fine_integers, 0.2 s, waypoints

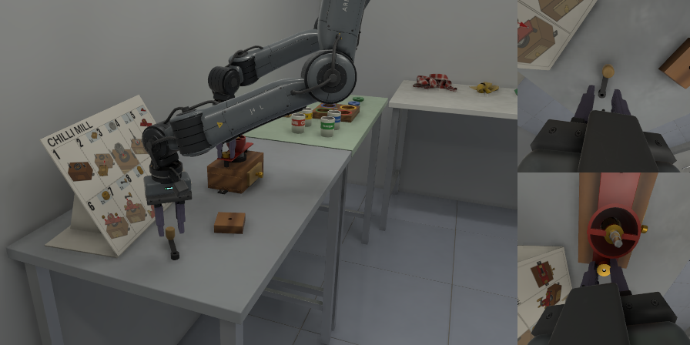R 415 79 112, 0 -1 -100, -93 -36 0, 25. L 364 436 62, 0 0 -100, -74 -68 0, 34. Base. Camera -202 1199 581, 38 -84 -38, -91 -42 0
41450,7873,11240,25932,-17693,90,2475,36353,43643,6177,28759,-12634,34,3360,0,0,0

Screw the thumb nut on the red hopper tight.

41544,7900,11240,24225,-20024,-50,45,36379,43648,6203,28758,-12635,37,3360,3,3,3
